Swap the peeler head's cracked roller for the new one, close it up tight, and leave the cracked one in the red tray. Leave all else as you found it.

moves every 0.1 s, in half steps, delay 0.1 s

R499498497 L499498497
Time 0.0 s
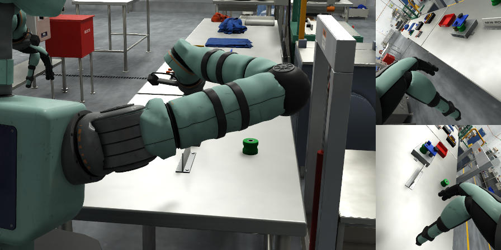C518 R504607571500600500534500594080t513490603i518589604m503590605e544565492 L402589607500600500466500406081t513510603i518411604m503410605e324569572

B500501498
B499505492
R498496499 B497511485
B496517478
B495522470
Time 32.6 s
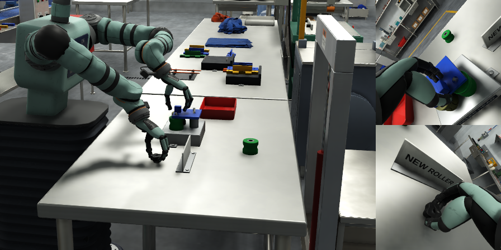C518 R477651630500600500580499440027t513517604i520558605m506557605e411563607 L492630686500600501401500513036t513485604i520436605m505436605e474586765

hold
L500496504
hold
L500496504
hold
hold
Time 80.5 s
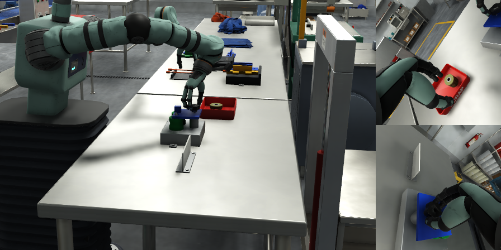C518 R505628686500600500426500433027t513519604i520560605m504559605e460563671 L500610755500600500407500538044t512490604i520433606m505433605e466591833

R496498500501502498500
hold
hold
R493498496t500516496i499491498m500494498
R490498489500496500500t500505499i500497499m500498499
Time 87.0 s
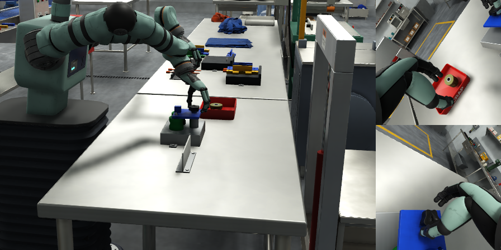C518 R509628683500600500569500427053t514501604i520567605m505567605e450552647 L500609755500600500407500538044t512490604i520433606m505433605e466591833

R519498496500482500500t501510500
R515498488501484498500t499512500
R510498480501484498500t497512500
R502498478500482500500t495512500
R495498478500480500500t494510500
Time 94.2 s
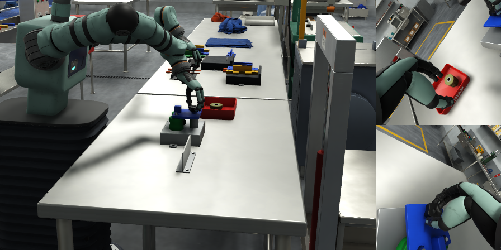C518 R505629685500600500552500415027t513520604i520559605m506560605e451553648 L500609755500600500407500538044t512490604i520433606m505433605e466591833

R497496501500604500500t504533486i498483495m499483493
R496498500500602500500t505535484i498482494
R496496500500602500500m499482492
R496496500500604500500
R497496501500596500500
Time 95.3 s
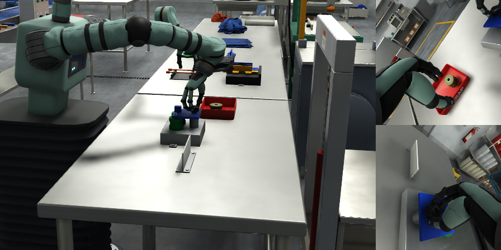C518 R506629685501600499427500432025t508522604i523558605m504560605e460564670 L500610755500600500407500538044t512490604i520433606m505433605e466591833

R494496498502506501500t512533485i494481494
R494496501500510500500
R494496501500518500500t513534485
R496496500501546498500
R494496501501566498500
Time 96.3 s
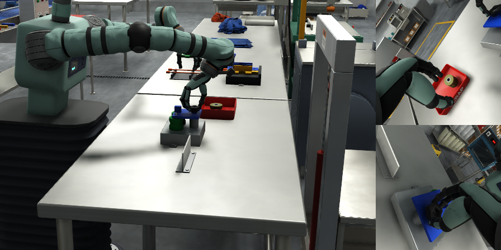C518 R506629685500600499406500466025t507521604i522559605m505560605e461569671 L500609755500600500407500538044t512490604i520433606m505433605e466591833

Rt505509498i498495499m500495499
Rt500499500i500501500m499500500
Rt500499500m499501500
R494492501t500499500i499502500m500502500
R496476500t500498500i499501500m500503500
R495458497t501493500i499504500m500506500
R488442485t503488500i499510500m501511500
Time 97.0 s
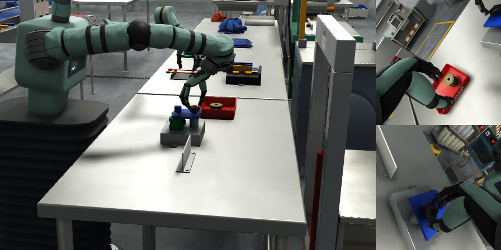C518 R506625686500600500406500467031t507518604i522562605m504563605e461568672 L500610756500600500407500538044t512490604i520433606m505433605e466591833

R477432473t504485500i499514500m501515500e487454465
R467436462i499510500m501510500e480452449
R464450456t503494501m501504500e478452453
R470464462e477462466
R477476473
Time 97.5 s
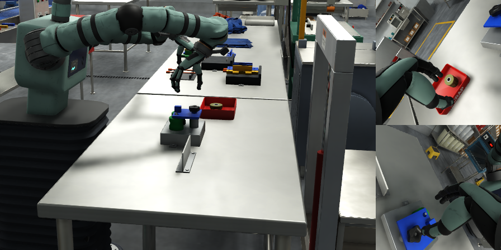C518 R500610677501600500406500467060t512503604i521576606m505577605e456554661 L500609755500600500407500538044t512490604i520433606m505433605e466591833

R488486485m500499500
hold
hold
hold
hold
hold
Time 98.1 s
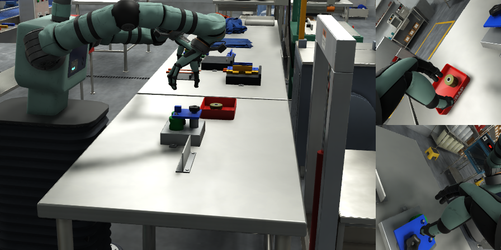C518 R498608675500600500406500467060t513503605i521576606m505576605e454551657 L500610755500600500407500538044t512490604i520433606m505433605e466591833

R494498498
hold
hold
hold
hold
hold
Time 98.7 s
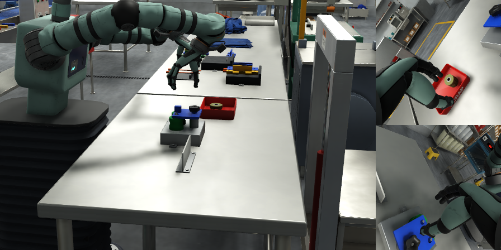C518 R497608675500600500406500467060t513503605i521576606m505576605e454551657 L500610755500600500407500538044t512490604i520433606m505433605e466591833

hold
hold
hold
hold
hold
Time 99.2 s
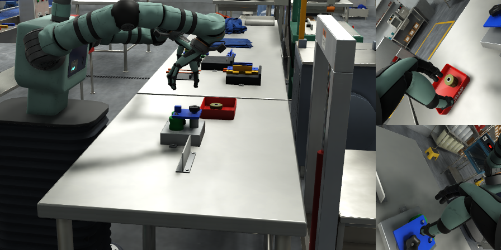C518 R497608675500600500406500467060t513503605i521576606m505576605e454551657 L500610755500600500407500538044t512490604i520433606m505433605e466591833

done
